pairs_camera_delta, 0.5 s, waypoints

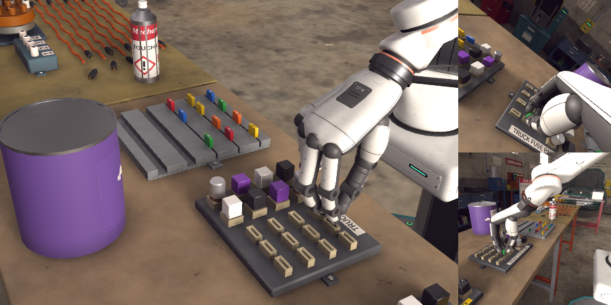R 155 77 816, -6 87 48, -85 21 -48, 1, tips 21 56 176, 33 78 178, 9 78 177, -14 60 80, -31 60 72. Base. Camera 532, 2 -85 -52

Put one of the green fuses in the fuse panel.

position x=+0 y=+5 z=+3 grip=-1 thumb thumb_x=+2 thumb_y=+26 thumb_z=-11 index index_x=-3 index_y=-15 index_z=-6 middle middle_x=-1 middle_y=-12 middle_z=-6 ring ring_x=+0 ring_y=+0 ring_z=+0 little little_x=+1 little_y=-1 little_z=+0 | base forward=+0 left=+0 turn_left=+0.0
